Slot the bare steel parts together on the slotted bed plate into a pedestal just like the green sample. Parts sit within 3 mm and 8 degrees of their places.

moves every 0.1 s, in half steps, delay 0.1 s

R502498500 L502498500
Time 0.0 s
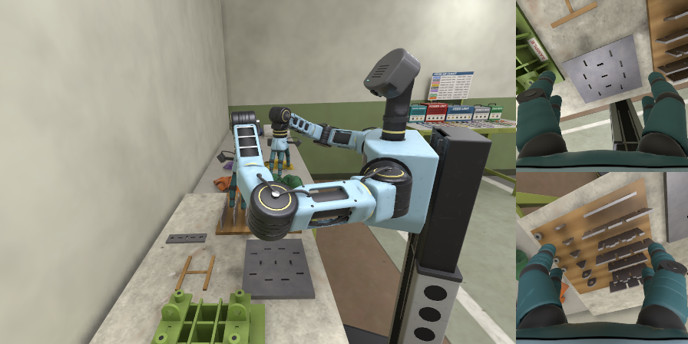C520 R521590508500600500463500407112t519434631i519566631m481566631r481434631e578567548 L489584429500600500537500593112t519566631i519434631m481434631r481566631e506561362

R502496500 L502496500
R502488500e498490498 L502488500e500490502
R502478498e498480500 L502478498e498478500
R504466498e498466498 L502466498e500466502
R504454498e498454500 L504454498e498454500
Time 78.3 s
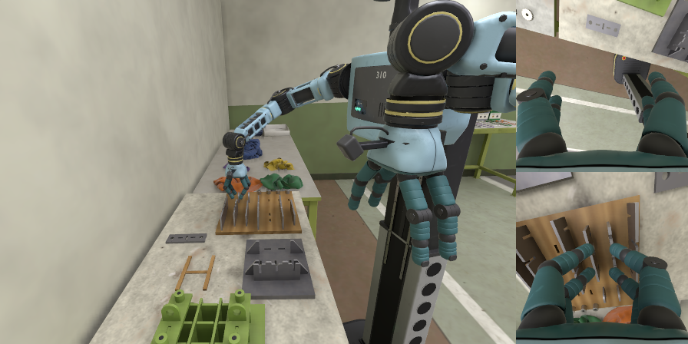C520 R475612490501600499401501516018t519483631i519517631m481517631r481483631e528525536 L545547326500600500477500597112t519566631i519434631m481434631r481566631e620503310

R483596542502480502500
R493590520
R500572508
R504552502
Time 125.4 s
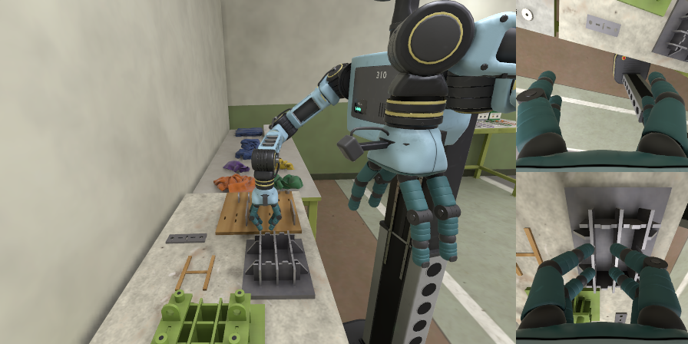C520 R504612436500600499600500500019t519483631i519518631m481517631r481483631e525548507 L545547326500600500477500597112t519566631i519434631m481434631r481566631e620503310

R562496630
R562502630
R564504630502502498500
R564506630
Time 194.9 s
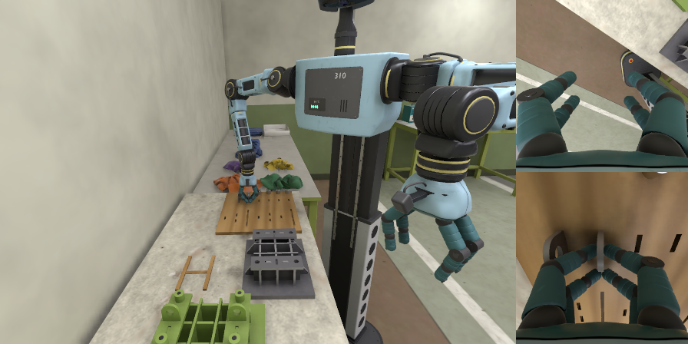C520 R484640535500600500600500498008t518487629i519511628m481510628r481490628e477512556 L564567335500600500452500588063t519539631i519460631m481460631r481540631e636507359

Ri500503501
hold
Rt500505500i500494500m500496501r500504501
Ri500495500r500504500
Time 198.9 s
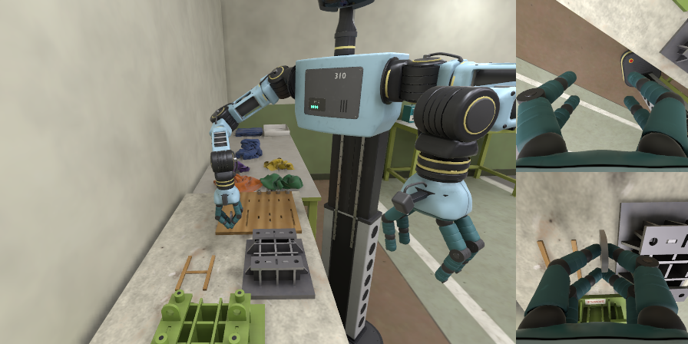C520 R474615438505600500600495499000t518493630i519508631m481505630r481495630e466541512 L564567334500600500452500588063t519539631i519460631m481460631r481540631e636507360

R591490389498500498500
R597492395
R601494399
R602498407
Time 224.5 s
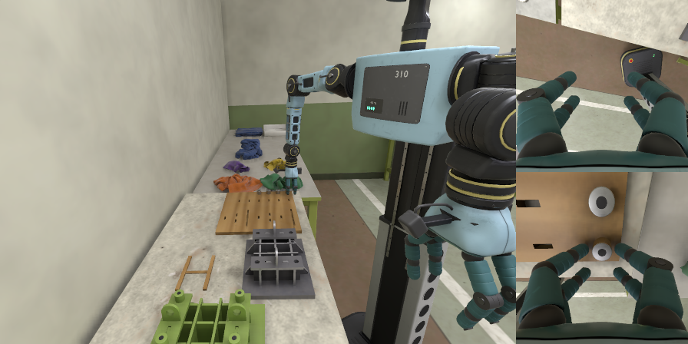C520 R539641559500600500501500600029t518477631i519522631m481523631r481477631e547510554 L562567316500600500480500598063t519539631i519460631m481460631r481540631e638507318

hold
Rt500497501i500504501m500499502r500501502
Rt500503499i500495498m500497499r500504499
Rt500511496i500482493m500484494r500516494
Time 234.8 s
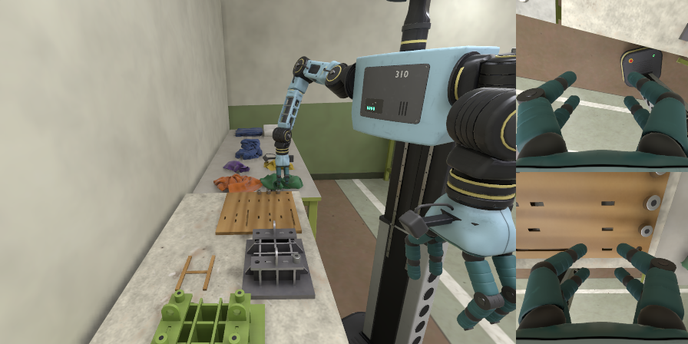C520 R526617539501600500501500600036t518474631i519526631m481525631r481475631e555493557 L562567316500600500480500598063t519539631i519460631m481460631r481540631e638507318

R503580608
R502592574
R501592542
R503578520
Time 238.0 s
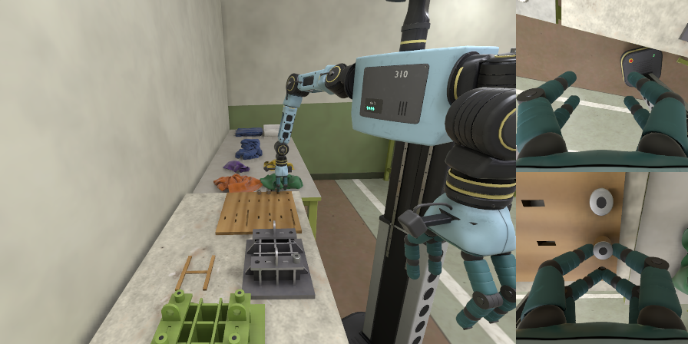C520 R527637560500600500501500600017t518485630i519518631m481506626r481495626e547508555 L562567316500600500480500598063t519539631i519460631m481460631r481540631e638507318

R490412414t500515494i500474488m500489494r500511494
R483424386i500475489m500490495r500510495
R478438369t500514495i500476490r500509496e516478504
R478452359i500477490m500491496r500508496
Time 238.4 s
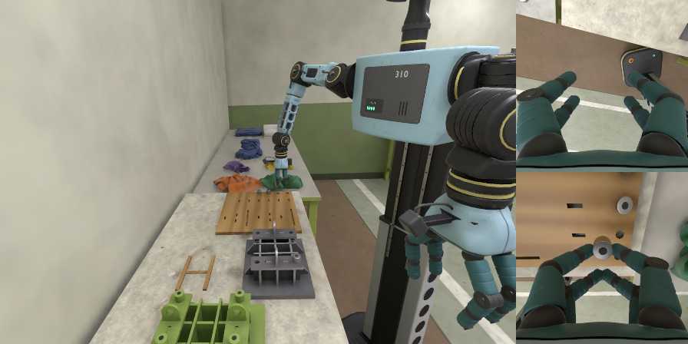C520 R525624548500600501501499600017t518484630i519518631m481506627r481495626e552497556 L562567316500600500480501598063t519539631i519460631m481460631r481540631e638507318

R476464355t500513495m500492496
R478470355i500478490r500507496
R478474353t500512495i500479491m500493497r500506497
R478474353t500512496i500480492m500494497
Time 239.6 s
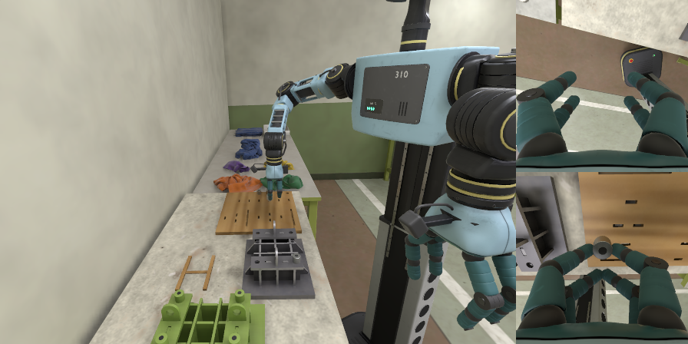C520 R513610479501600501501499600018t518484631i519518631m481506627r481494627e533520544 L562567316500600500480500598063t519539631i519460631m481460631r481540631e638507318

R478474353498500502500
R478474353i500481492m500496498r500504498
R478474353
R480476352i500483494m500497499r500503499
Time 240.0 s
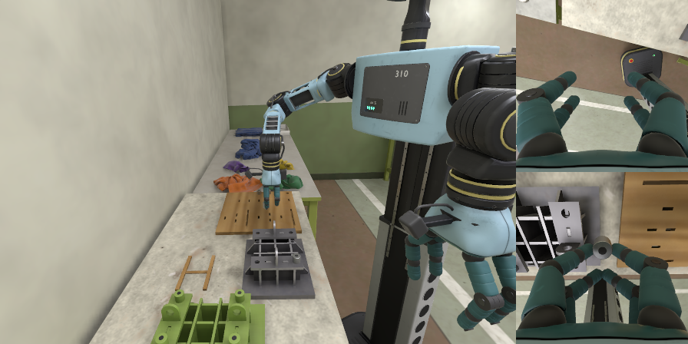C520 R509606455500600501501499600018t518484631i519518631m481507627r481494627e522530528 L562567316500600500480500598063t519539631i519460631m481460631r481540631e638507318

R480476352t500509496i500485494m500498499r500502499
R480480352t500509497m500499500r500501500
R480486352i500486495
R480504358i500485494m500498499r500502499
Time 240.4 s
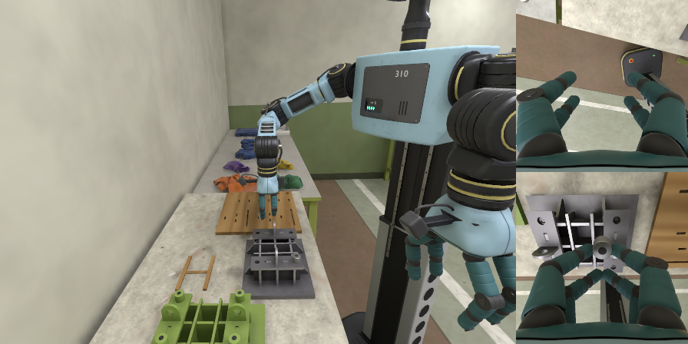C520 R505603432501600501501499600018t518483631i519518631m481507627r481494627e516535506 L562567316500600500480500598063t519539631i519460631m481460631r481540631e639507318

R480528366i500484494
R485552392i500485494
R490570428
R495574462
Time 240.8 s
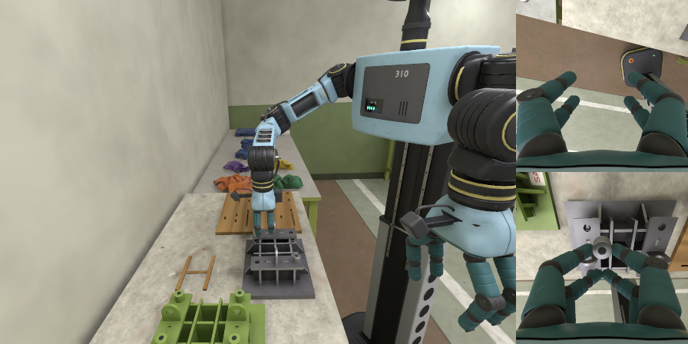C520 R502606410501600501501499600018t518483631i519518631m481507627r481493627e516538484 L562567315500600500480500598063t519539631i519460631m481460631r481540631e639507318

R498568488
R498550500
hold
hold
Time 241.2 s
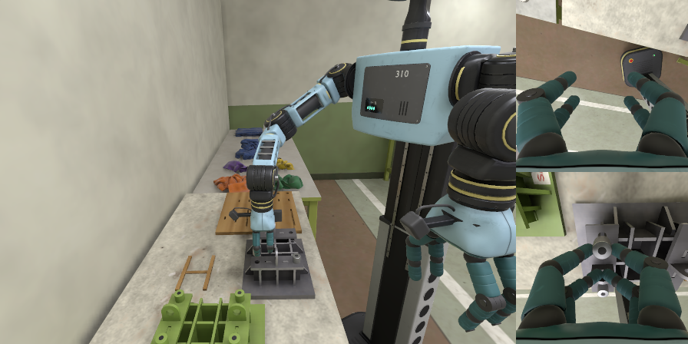C520 R501616404501600501501499600018t518483631i519518631m481507627r481493627e520541476 L562567316500600500480500598063t519539631i519460631m481460631r481540631e639507318

R500504504
hold
hold
hold
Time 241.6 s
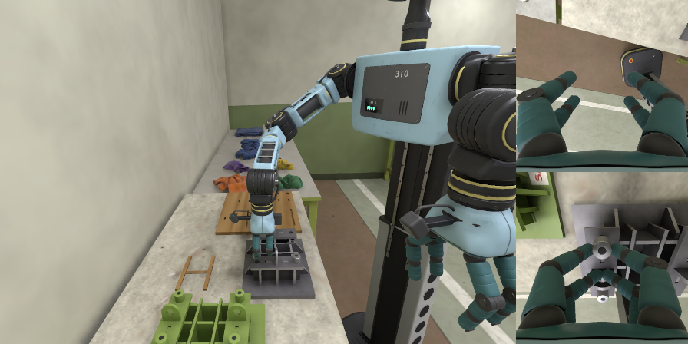C520 R501618405500600500501500600018t518483631i519518631m481507627r481493627e520542476 L562567315500600500480500598063t519539631i519460631m481460631r481540631e639507318

hold
hold
R500498506
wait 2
R502498504
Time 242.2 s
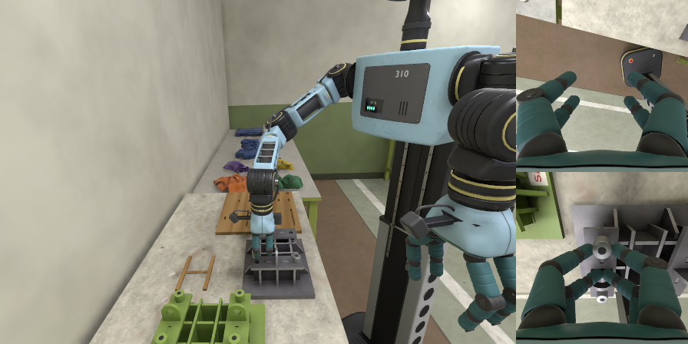C520 R500618405500600500501500600018t518483631i519518631m481507627r481493627e520542476 L562567316500600500480500598063t519539631i519460631m481460631r481540631e639507318

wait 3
R502500502500500498500
R504502500
R504506500
R502510502500500498500
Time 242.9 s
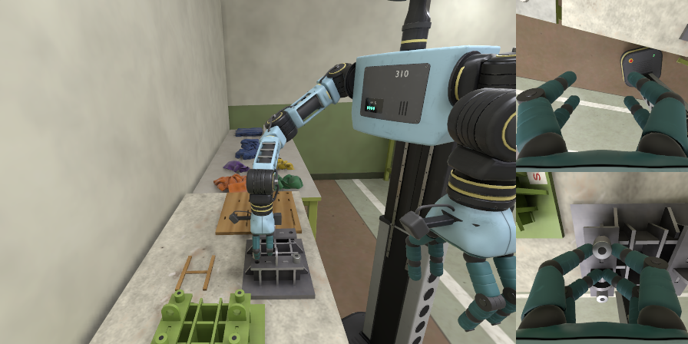C520 R501619405501600500501500600018t518483631i519518631m481507627r481493627e520542476 L562567316500600500480500598063t519539631i519460631m481460631r481540631e639507318

R502512504
R502514504
R502512502
R502514502
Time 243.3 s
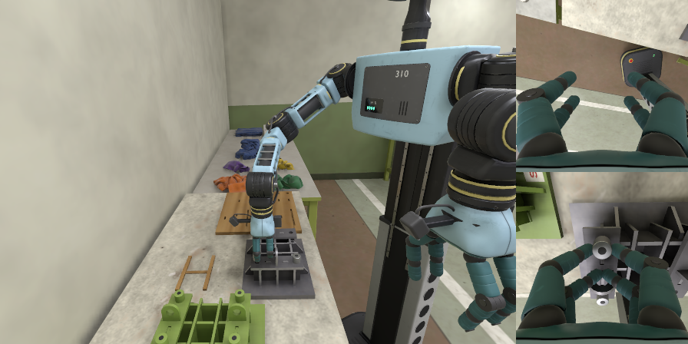C520 R501621405502600500501500600018t518483631i519518631m481507627r481493627e521542475 L562567316500600500480500598063t519539631i519460631m481460631r481540631e639507318

R500512502
R502512504
R500508504
hold
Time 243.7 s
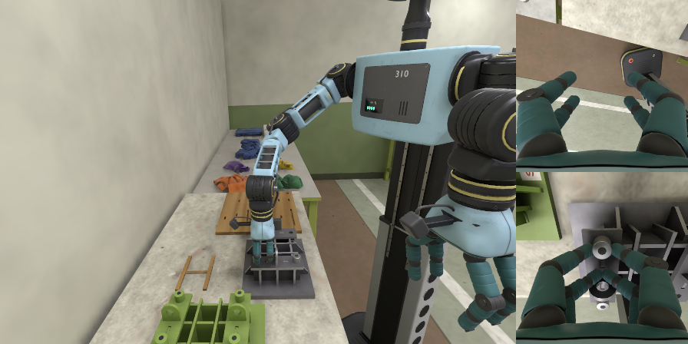C520 R501623405502600500501500600018t518483631i519518631m481507627r481493627e522543474 L562567315500600500480500598063t519539631i519460631m481460631r481540631e639507318

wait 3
Rt500507498i500488496r500501499
Rt500502500i500496499m500499500r500501500
Rt500499500i500501500m500501500r500499500
Rt500497500i500503500m500503500r500497500
Rt500495499i500505499m500505500r500495500
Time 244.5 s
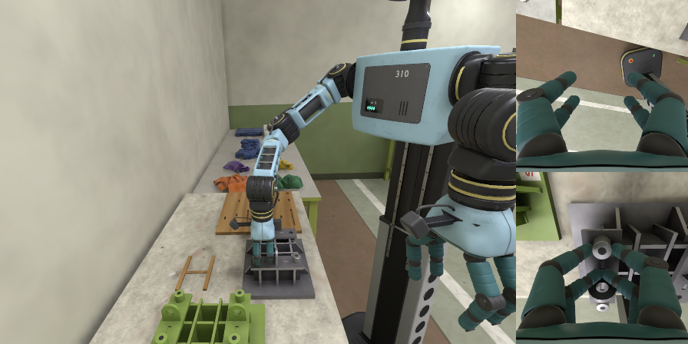C520 R501623405501600500501500600020t518482632i519518631m481507628r481493627e522543474 L562567316500600500480500598063t519539631i519460631m481460631r481540631e639507318

Rt500491499i500510499m500514502r500486502
Rt500493500i500507500m500514503r500486503
Rt500496500i500503500m500513503r500487503
Rr500492502
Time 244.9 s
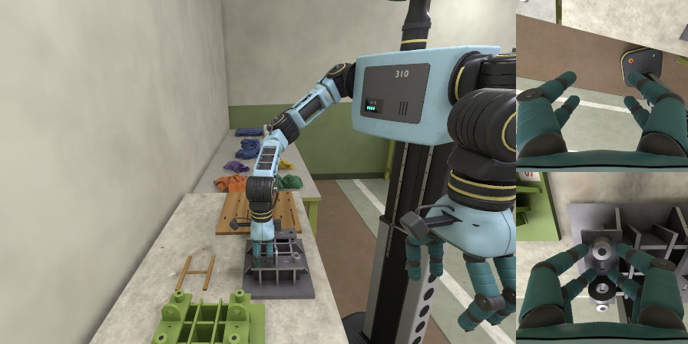C520 R501623405502600500501500600035t518474631i519526630m481518629r481483629e522543474 L562567316500600500480500598063t519539631i519460631m481460631r481540631e639507318

hold
R502494502
R502480502m500502500r500498500
R502460504
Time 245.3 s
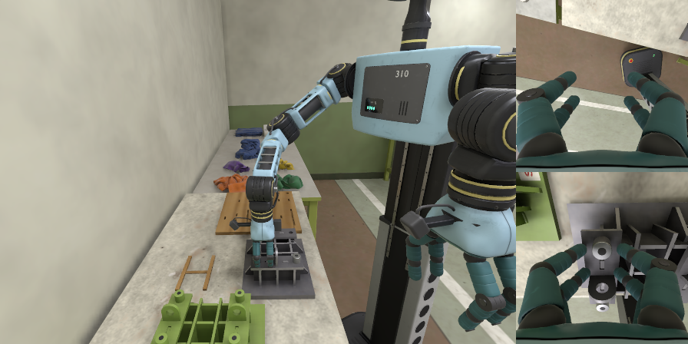C520 R501623405501600500501500600036t518474631i519526631m481525631r481475631e522543474 L562567316500600500480500598063t519539631i519460631m481460631r481540631e639507318

R500434510
R503414520
R505412552
R508420584
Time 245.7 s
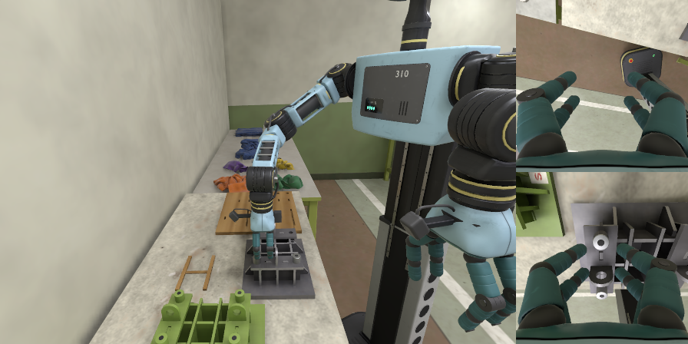C520 R501615406501600500501500600036t518474631i519526631m481526631r481474631e519540478 L562567315500600500480500598063t519539631i519460631m481460631r481540631e639507318

R511444616
R512466636
R512488646
R514502648
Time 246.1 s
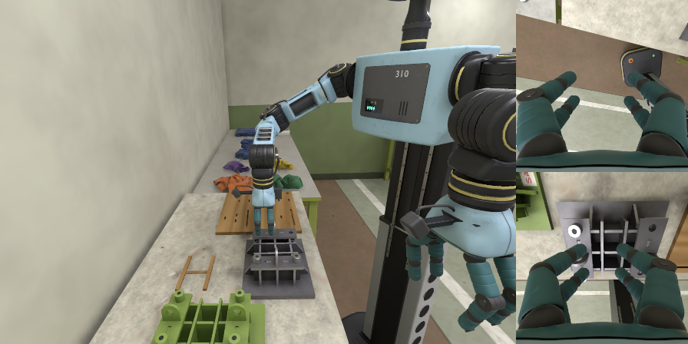C520 R502605420500600499501501600036t518474631i519526631m481526631r481474631e515537495 L562567316500600500480500598063t519539631i519460631m481460631r481540631e639507318

R514512648
R514516648
R514518648
R514518648502500500500
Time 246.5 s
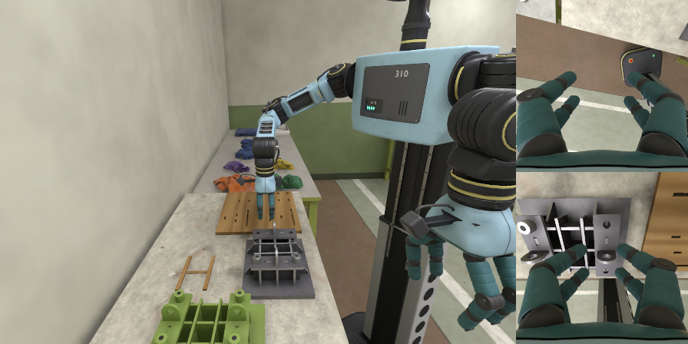C520 R504605443501600499501501600036t518474631i519526631m481526631r481474631e518533517 L562567316500600500480500598063t519539631i519460631m481460631r481540631e639507318

R514518648
R514516646
R514518646
R514518646
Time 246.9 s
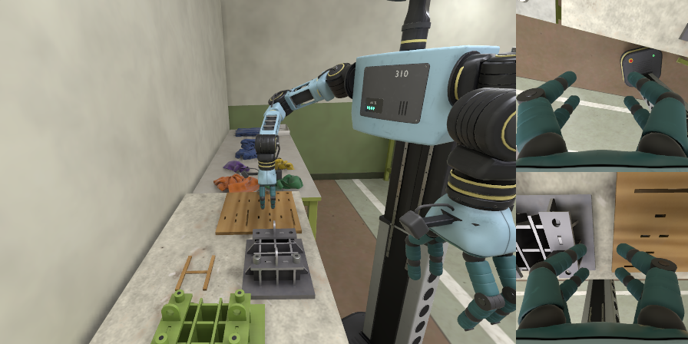C520 R506608466500600500501500600036t518474631i519526631m481526631r481474631e526526535 L562567316500600500480500598063t519539631i519460631m481460631r481540631e639507318

R514518646
R514516644500500500500
R514516644
R514516646
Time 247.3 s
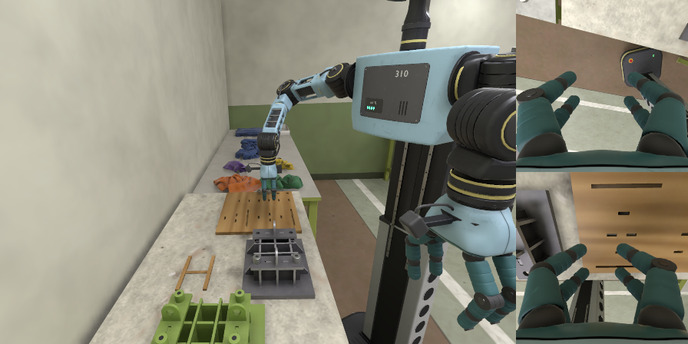C520 R508611489501600500501500600036t518474631i519526631m481526631r481474631e536516547 L562567316500600500480500598063t519539631i519460631m481460631r481540631e638507318

R514516646
R514516646
R512516644
R512516646
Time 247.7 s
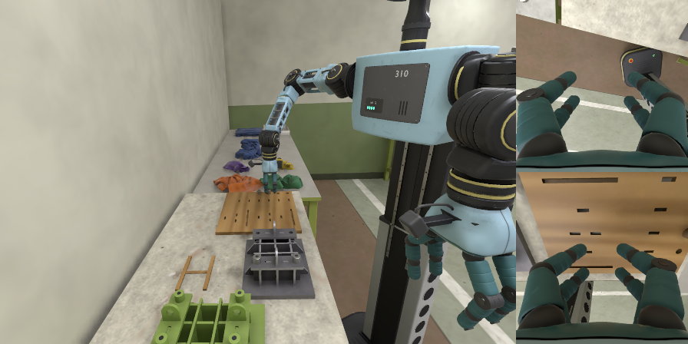C520 R510614512501600500501500600036t518474631i519526631m481526631r481474631e545505554 L562567316500600500480500598063t519539631i519460631m481460631r481540631e638507318

R512518644e532468513
R514522644
R512532642
R514542638
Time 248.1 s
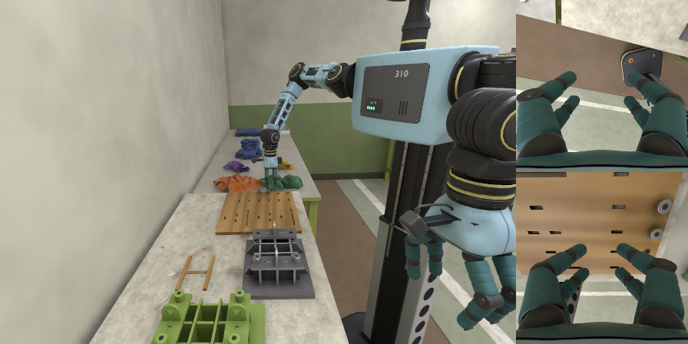C520 R512617534501600499501501600036t518474631i519526631m481526631r481474631e550500556 L562567316500600500480500598063t519539631i519460631m481460631r481540631e638507318

R511560624
R509574606
R508584576
R505584546
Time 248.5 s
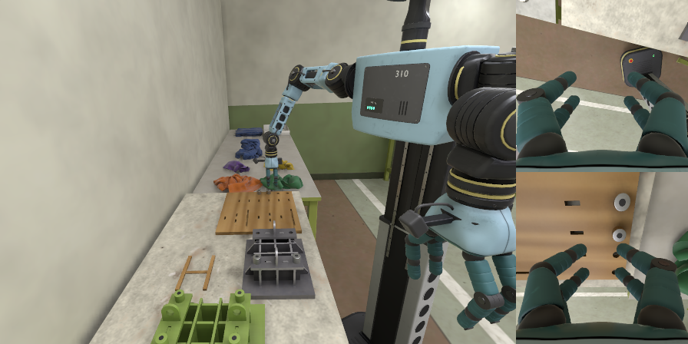C520 R514626554501600499502501600036t518474631i519526631m481526631r481474631e549503555 L562567316500600500480500598063t519539631i519460631m481460631r481540631e638507318

R503572522
R504556508
R502534502
R504518500
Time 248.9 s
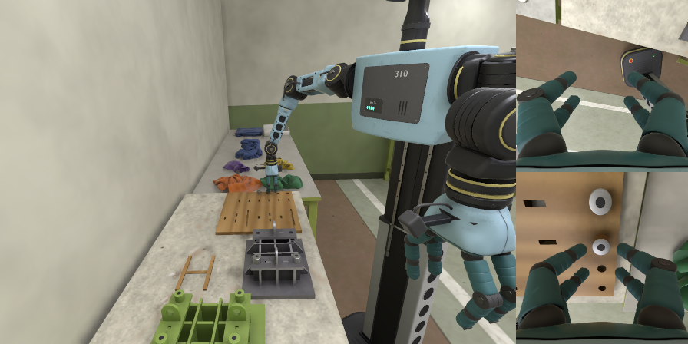C520 R514638560501600499501501600036t518474631i519526631m481526631r481474631e544513552 L562567316500600500480500598063t519539631i519460631m481460631r481540631e638507318

hold
hold
hold
hold
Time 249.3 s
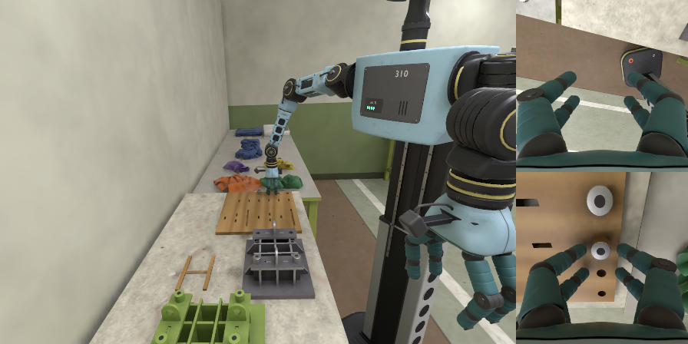C520 R514640560500600500501500600036t518474631i519526631m481526631r481474631e543515552 L562567316500600500480500598063t519539631i519460631m481460631r481540631e638507318

hold
hold
R502500496
hold
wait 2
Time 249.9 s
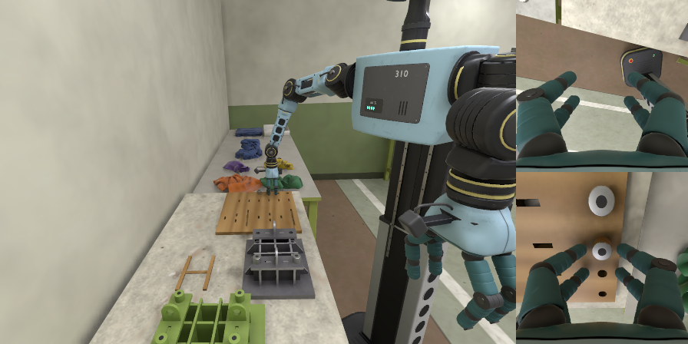C520 R514641560500600500501500600036t518474631i519526631m481526631r481474631e543515552 L562567316500600500480500598063t519539631i519460631m481460631r481540631e638507318

hold
R502498500t500511500i500489500m500489500r500511500
Rt500505499i500493499m500493499r500507499
Rt500503500i500497500m500497500r500503500
Rt500504500i500496500m500496500r500504500
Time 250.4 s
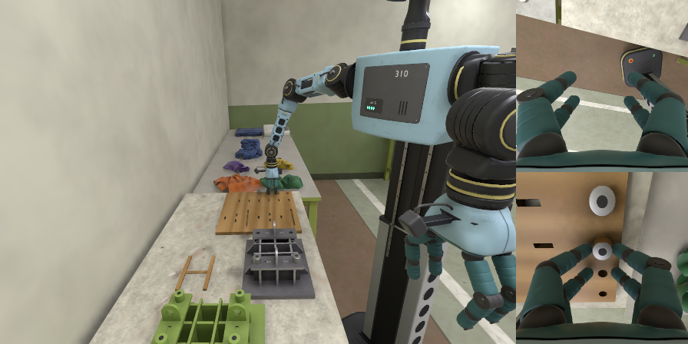C520 R514640560500600500501500600023t518480630i519520630m481520630r481480630e543515552 L562567316500600500480500598063t519539631i519460631m481460631r481540631e638507318

Rt500503501i500497501r500503501
Rt500504501
Rt500502499i500497499r500502499
Rt500510496i500485494m500487495r500514495
